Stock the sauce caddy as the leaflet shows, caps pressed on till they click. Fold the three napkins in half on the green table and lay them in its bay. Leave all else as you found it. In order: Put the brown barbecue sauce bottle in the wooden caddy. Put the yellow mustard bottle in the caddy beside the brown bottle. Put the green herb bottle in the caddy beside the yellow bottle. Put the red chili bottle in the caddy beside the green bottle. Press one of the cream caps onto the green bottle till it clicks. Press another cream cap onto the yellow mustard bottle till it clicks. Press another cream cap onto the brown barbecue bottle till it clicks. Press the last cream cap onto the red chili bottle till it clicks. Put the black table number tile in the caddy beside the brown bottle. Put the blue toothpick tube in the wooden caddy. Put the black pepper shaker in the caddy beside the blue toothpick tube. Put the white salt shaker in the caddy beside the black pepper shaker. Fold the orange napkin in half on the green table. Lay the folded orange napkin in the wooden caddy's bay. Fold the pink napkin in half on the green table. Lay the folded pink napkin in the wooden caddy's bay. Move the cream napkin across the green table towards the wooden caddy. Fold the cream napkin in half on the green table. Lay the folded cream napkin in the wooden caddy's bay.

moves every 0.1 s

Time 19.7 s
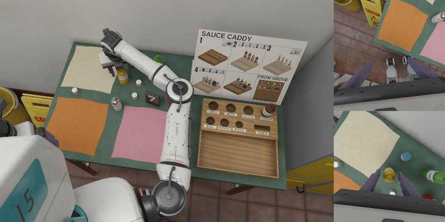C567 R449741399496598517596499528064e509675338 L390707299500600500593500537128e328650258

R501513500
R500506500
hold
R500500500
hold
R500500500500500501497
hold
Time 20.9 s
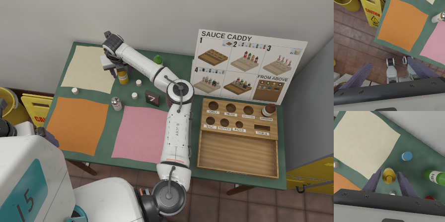C567 R449744399495598517596500528058e510677338 L390707299500600500593500537128e328650258

R500500500500500500497
hold
R500500500500500500497
hold
R500500500500500500497
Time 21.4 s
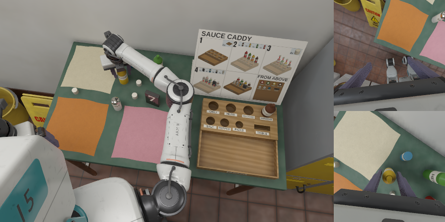C567 R449744399495598517596500528052e510677338 L390707299500600500593500537128e328650258

hold
R500500500500500500497
hold
R500500500500500500497
hold
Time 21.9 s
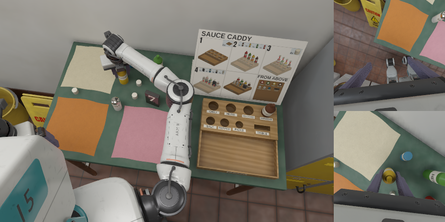C567 R449744399495598517596500528043e510677338 L390707299500600500593500537128e328650258

R500500500500500500497
hold
R501500500500500500497
hold
hold
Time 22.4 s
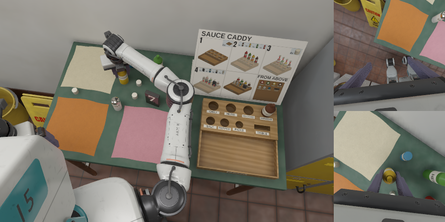C567 R450744399495598517596500528041e510677338 L390707299500600500593500537128e328650258

R500500500
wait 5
R500500501
hold
hold
hold
R500494500
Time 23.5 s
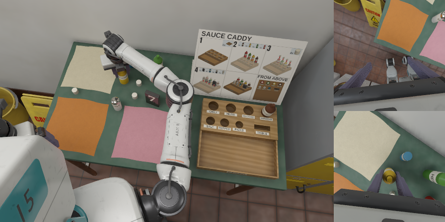C567 R450744399495598517596500528041e510677338 L390707299500600500593500537128e328650258

R500487500
R499479500
R500472500
R500465500
R501460499
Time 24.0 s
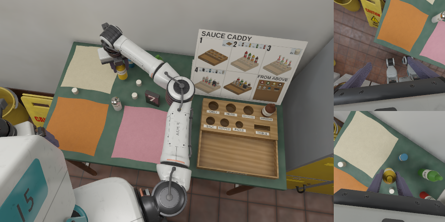C567 R450731399495598517596500528041e509671338 L390707299500600500593500537128e328650258

R504458497500501500500
R511461493500503500500
R523471486500505500500
R533481479500506500500e536490492
R539491476499507500500
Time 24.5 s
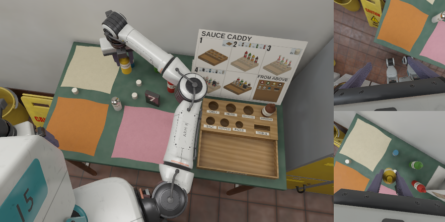C567 R459713393496598518598500521041e519663335 L390707299500600500593500537128e328650258

R542498474499508500500
R542501474499509500500
R542500474499508500500
R542500474499508499500
R542500474499509499500
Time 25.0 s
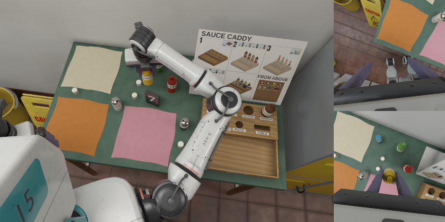C567 R482712379499598518600500506041e543665325 L390707299500600500593500537128e328650258

R543501476499509500500
R544501477499508500500
R545501479499509500500
R545501481499509500500
R546501483499509500500
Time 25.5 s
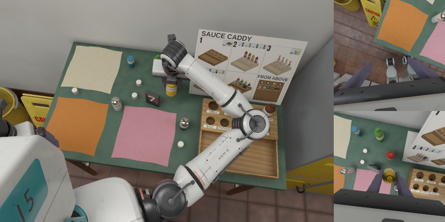C567 R507713367501598518599501489041e561670309 L390707299500600500593500537128e328650258

R547501484499509499500
R547501486499509499500
R547502488500510500500
R548502490500510500500
R548502492500509499500
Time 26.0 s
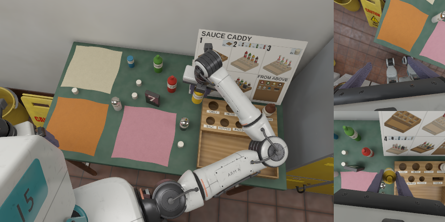C567 R534714360504598517596501471041e572674291 L390707299500600500593500537128e328650258

R548502494500510499500
R548501495500510499500e507507479
R549502497500510500500e504507483
R549502498500510500500e503506485
R549502498500510499500e502504490
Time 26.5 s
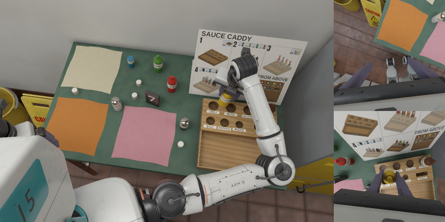C567 R561715357507598516588501453041e576678280 L390707299500600500593500537128e328650258

R548502497500510499500
R548504497500509499500
R545506498500509499500
R536513498500507499500
R524520499500505499500
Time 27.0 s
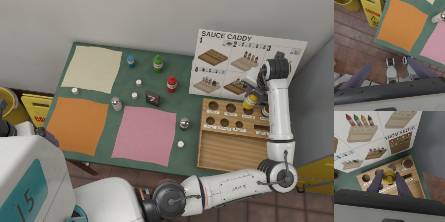C567 R586719356510599514579500439041e577678276 L390707299500600500593500537128e328650258

R512523500
R504522500501501500500
R500518499
R499512500e500504497
R499505500
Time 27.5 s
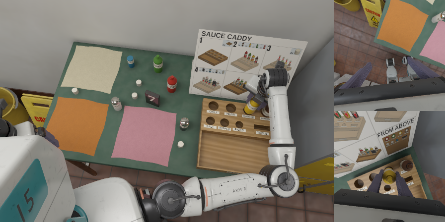C567 R589730356511598514578500437041e578679273 L390707299500600500593500537128e328650258

hold
hold
hold
R500500501
R501501502
R501502502
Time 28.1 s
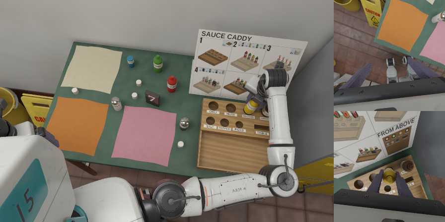C567 R589731356511598514578500437041e577679273 L390707299500600500593500537128e328650258

R500502501
R500502500
R500504500
R500505500
R500505500
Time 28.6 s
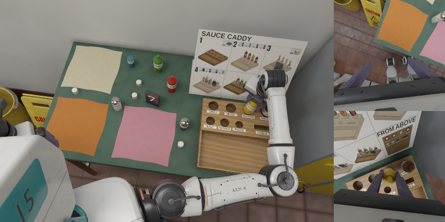C567 R589733357511598514578500437041e577679273 L390707299500600500593500537128e328650258

R499505499
R499505499
R500505500
R500505500
R500505500
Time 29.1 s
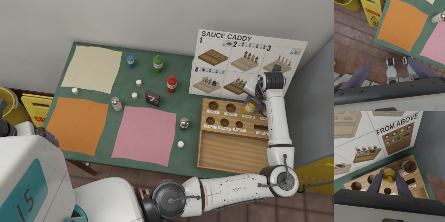C567 R589736356511598514578500437041e578679273 L390707299500600500593500537128e328650258

R500505500
R500505500
R500505500
R500504500
R500503500
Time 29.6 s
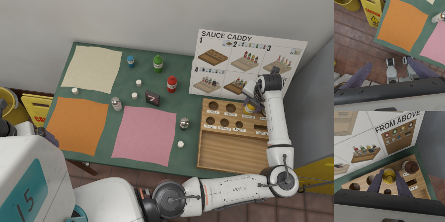C567 R589739356511598514578500437041e578679272 L390707299500600500593500537128e328650258

R500503500
R500503500
R500503500
R500503499
R500504499
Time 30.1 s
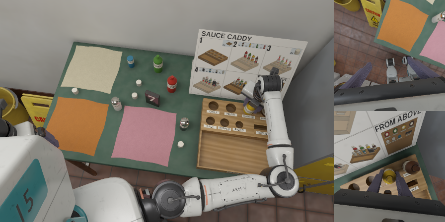C567 R589740357511598514578500437041e578679272 L390707299500600500593500537128e328650258

R500500500
hold
hold
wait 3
R500500500500500500523
R500500499
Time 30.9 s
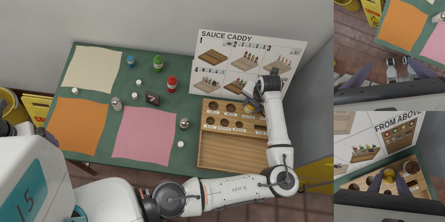C567 R589740357511598514578500437041e578679272 L390707299500600500593500537128e328650258

hold
hold
hold
hold
R500495500
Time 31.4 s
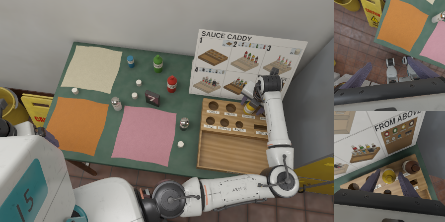C567 R589740356511598514578500437064e578679272 L390707299500600500593500537128e328650258

R500488500
R500480501
R500474501
R499469501
R496466501500499500500
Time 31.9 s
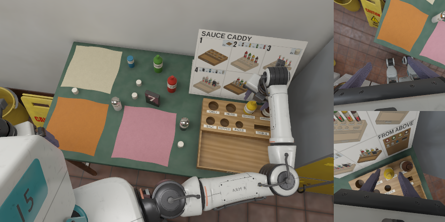C567 R589726357511598514578501437064e577678274 L390707299500600500593500537128e328650258

R486468504500497500500
R474473507500494499500
R462484509500492499500
R454495510500490500500
R451500511500489500500
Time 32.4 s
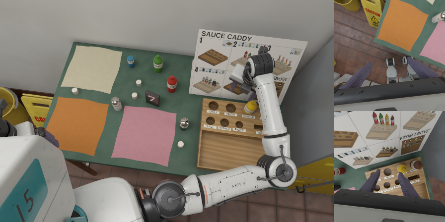C567 R570717361510598516586500449064e576676280 L390707299500600500593500537128e328650258

R451500512501489500500
R451500512501489500500
R451500511501490500500
R452500512501490500500
R452500514501489500500
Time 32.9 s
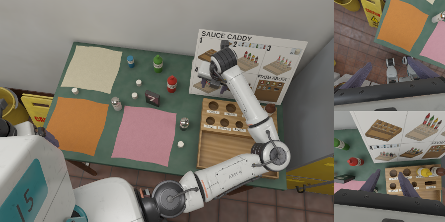C567 R543716368507598520595499468064e573674290 L390707299500600500593500537128e328650258

R453501517501489501500
R454501520501489501500
R456501523501489500500e481492531
R458501526501490500500e478491532
R460501530501490500500e477492530
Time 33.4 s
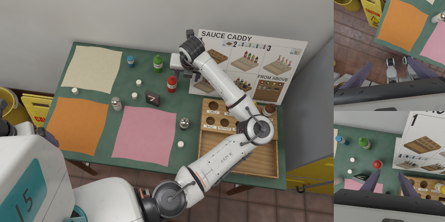C567 R518717380503597522599500487064e563671307 L390707299500600500593500537128e328649258

R463502533501490500500
R466502537502491500500
R469503539502492500500
R470503540502492501500
R471504541502492501500
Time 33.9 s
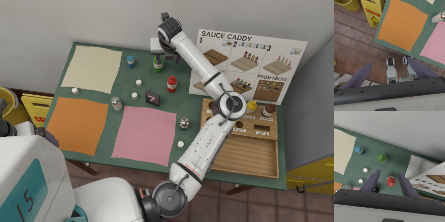C567 R499719401499597524600500505064e546668324 L390707299500600500593500537128e328650258

R474508539502492500500
R477514534502493500500
R485523524502496500500
R492530515502498500500
R497533507501499500500
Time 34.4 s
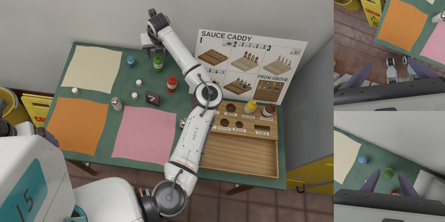C567 R490730415497597525599500514064e530671333 L390707299500600500593500537128e328650258

R500532502
R501529500
R501525500
R500518500
R500511500
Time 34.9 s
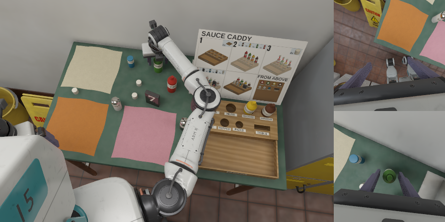C567 R490744415497597525599500514064e530677333 L390707299500600500593500537128e328650258

R500505500
hold
hold
R500500499500500500497
hold
hold
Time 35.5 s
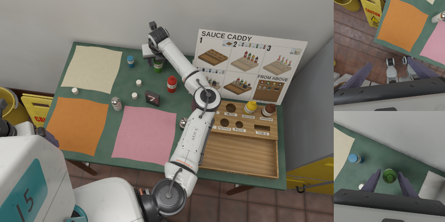C567 R490744415497597525599500514061e530678333 L390707299500600500593500537128e328650258

R500500500500500500497
hold
R500500501500500500497
hold
R500500500500500500497
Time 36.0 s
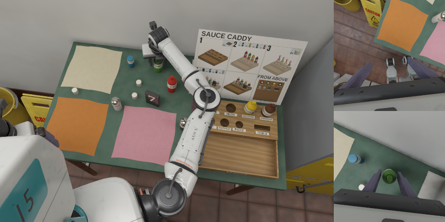C567 R490744415497597525599500514052e530678333 L390707299500600500593500537128e328650258

hold
R500500500500500500497
R500500500
R500500500500500500497
hold
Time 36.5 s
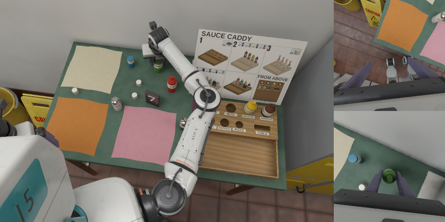C567 R490744415497597525599500514046e530678333 L390707299500600500593500537128e328650258

R500500500500500500497
hold
R500500500500500500497
hold
R500500500500500500497
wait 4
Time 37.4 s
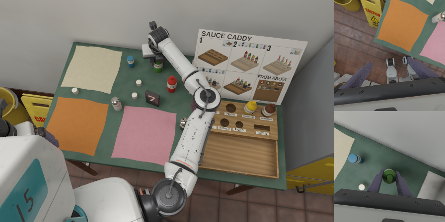C567 R490744415497597525599500514041e530678333 L390707299500600500593500537128e328650258

R500494500
R500488500
R500479500
R500473500
R500467500
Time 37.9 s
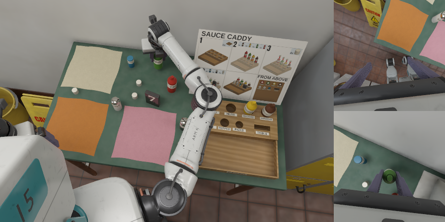C567 R490734415496597525599500514041e530675333 L390707299500600500593500537128e328650258

R500462500
R500458498
R502458494e501480498
R507464485500502500500e512482493
R512471474500505500500
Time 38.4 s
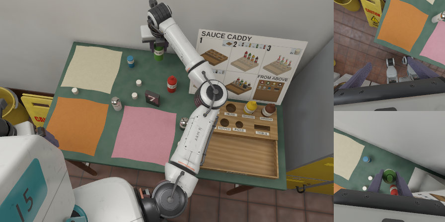C567 R492713410497597526599500511041e532665331 L390707299500600500593500537128e328650258

R517483465500507500500
R519492460500507500500
R520498457499507500500
R521500456499508500500
R522501457499508500500
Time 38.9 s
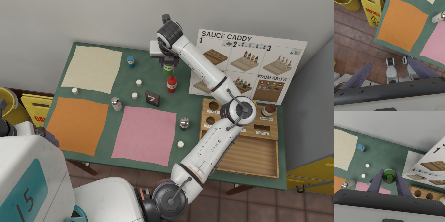C567 R503710387501596527600500497041e551666320 L390707299500600500593500537128e328650258

R525501459499508500500
R530502462499509500500
R533503466499510501500
R537503471499510501500
R541504475499510500500
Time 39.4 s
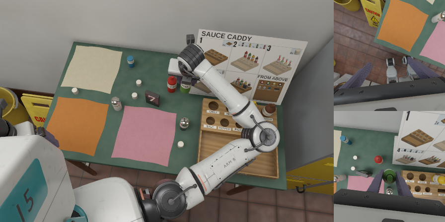C567 R521711369505596526598500480041e566671303 L390707299500600500593500537128e328650258

R544505481499510500500
R546505486499510500500
R547505490499509499500
R547506493499509499500
R547506494500509500500
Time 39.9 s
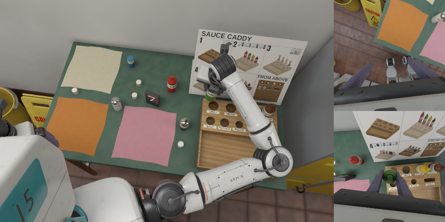C567 R547714362510597524592500462041e574675286 L390707299500600500593500537128e328650258

R547506494500510500500e506509479
R546507494500510500500e503508483
R542509494500508499500e504505483
R532515495500506499500e503503485
R521522497500504499500e502504488
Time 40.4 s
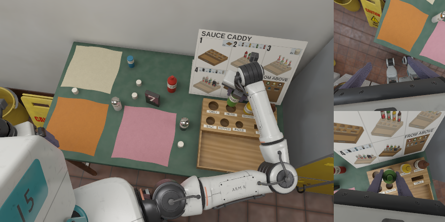C567 R569721359513597522586500449041e577678276 L390707299500600500593500537128e328650258

R510524499500502500500
R503522499500501500500
R500517499
R499511500
R500505500
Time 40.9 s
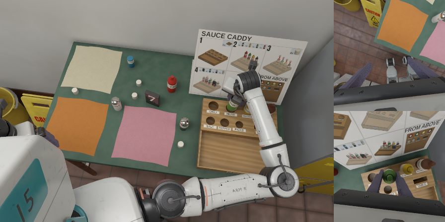C567 R571731359514597522585500447041e578679273 L390707299500600500593500537128e328650258

R500501500
hold
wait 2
R499501500
hold
R499502499
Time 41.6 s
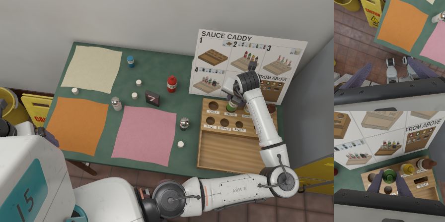C567 R570731359513597522585500447041e578679272 L390707299500600500593500537128e328650258

R500503499
R500504500
R500505500
R500505500
R500505500
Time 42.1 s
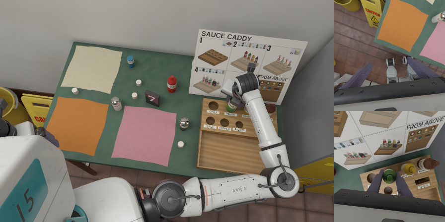C567 R570734359513597522585500448041e578679272 L390707299500600500593500537128e328650258

R500505500
R500505500
R500504500
R500505499
R500505499
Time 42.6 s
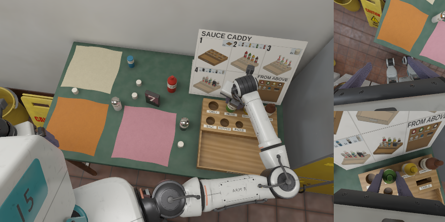C567 R571737359513597522585500447041e578679271 L390707299500600500593500537128e328650258

R499505500
R499505500
R500504500
R500503500
R500503500
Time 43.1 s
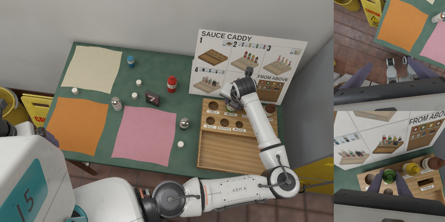C567 R570740359513597522585500447041e578679271 L390707299500600500593500537128e328650258

R500503500
R500503500
R500503500
R500503500
R500504500e500503499
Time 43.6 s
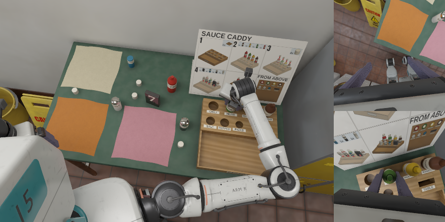C567 R570741359514597522585500447041e578678271 L390707299500600500593500537128e328650258

R500500500
hold
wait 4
R500500500500500500523
hold
hold
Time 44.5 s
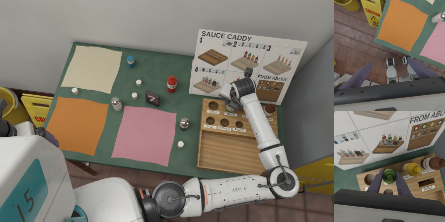C567 R570741359514597522585500447049e578679271 L390707299500600500593500537128e328650258

hold
hold
hold
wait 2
R500494500
R500487500
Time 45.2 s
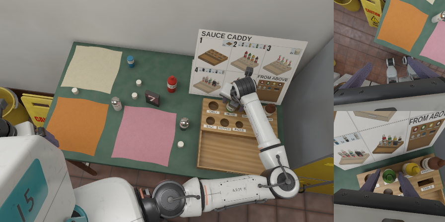C567 R570739359514597522585500447064e578679271 L390707299500600500593500537128e328650258

R499479500
R499473500
R499467500
R496464502500499500500
R484469508499496500500
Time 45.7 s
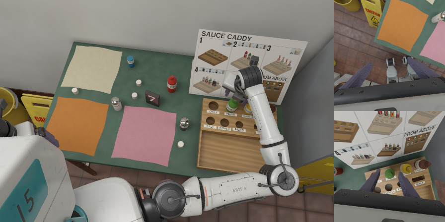C567 R569722360513597522586500449064e577678274 L390707299500600500593500537128e328650258

R470477514498494500500
R460488518498492500500
R455498520498490500500
R453502521499490501500
R452502522499490501500
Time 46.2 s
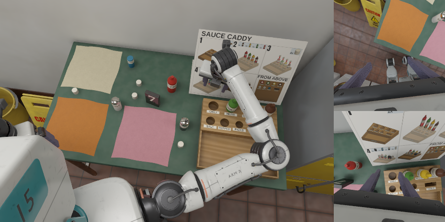C567 R545718370509597521593499464064e573675291 L390707299500600500593500537128e328650258

R452502522498490501500
R452502521498490501500
R453501521499489501500e479493532
R454502521499489501500e477491531
R455504521499490501500
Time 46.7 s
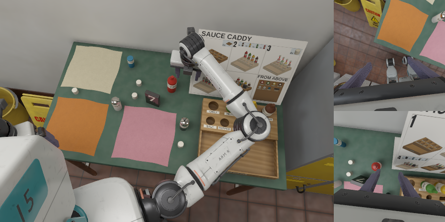C567 R518719382504598518599499484064e561671310 L390707299500600500593500537128e328650258

R458510519499491501500
R468520514499493501500
R481530508500496501500
R492533504
R498532501501499500500
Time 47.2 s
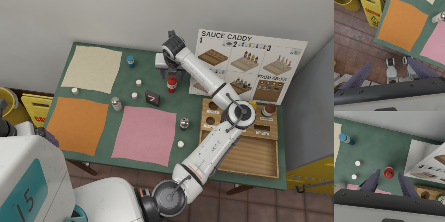C567 R506733388501598517600500493064e553673319 L390707299500600500593500537128e328650258

R500529500
R501526500
R501520500
R500513500
hold
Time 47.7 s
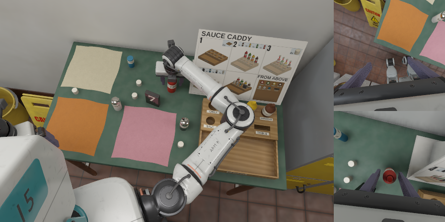C567 R506744388502598518600500493064e553676318 L390707299500600500593500537128e328650258

R500501500
hold
hold
R500500500500500500497
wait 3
R500500500500500500497
